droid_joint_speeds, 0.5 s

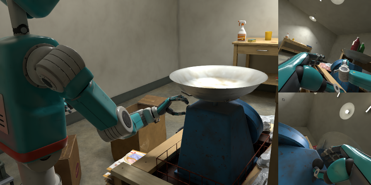R joints 34 8 -38 55 -89 -82 79, 442 -217 933, 37 -90 -21, 49 0 87, 27, tips 11 16 81, 14 51 82, 3 54 82, -8 54 80, -19 55 73. L joints -21 59 -24 111 18 41 92, 241 117 944, 11 -99 -3, -94 -9 -33, 63, tips 10 8 81, 14 -69 82, 3 -70 83, -8 -70 80, -19 -69 68. Torso joints 393. Camera -262 -647 1258, 71 64 -30, 65 -75 -6

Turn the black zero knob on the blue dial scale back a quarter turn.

[0.01, 0.03, 0.01, -0.01, 0.01, 0.03, 0.03, 0.44, -0.002, -0.018, 0.004, 0.000, 0.005, 0.001, 0.000, 0.000, 0.000, 0.000, 0.000, 0.000, 0.000, 0.000, 0.000, 0.00, 0.00, 0.00, 0.00, 0.00, 0.00, 0.00, 0.00, 0.000, 0.000, 0.000, 0.000, 0.000, 0.000, 0.000, 0.000, 0.000, 0.000, 0.000, 0.000, 0.000, 0.000, 0.000, 0.000]
